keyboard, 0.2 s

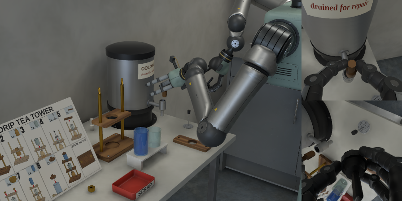R 251 620 1724, -50 86 3, 85 50 -17, 36, tips 0 -24 145, 23 20 146, 0 29 147, -23 16 145. L 73 617 1717, -51 57 64, 78 0 63, 9, tips 0 14 145, 23 -92 137, 0 -12 147, -23 -92 137. Base. Camera 1594, 1 37 93, 100 -1 0

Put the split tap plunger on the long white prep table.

R> x15 L> d17 r3 s17 e2 x9 thumb 0 0 -1 index 0 4 3 ring 0 4 3
